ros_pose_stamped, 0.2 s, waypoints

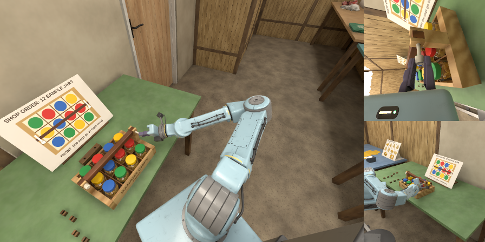R 497 24 128, 56 79 -27, 22 -45 -87, 17. Base. Camera 5 140 752, 55 -38 -75, -57 -82 0
pose: {position: {x: 0.4966, y: 0.0245, z: 0.1282}, orientation: {x: -0.793, y: 0.066, z: -0.307, w: 0.523}}
gripper: {position: 0.0166}
base: {forward: 0.0000, left: 0.0000, turn_left: 0.000}

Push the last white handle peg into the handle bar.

pose: {position: {x: 0.5019, y: 0.0269, z: 0.1282}, orientation: {x: -0.793, y: 0.066, z: -0.307, w: 0.523}}
gripper: {position: 0.0000}
base: {forward: 0.0000, left: 0.0001, turn_left: 0.000}
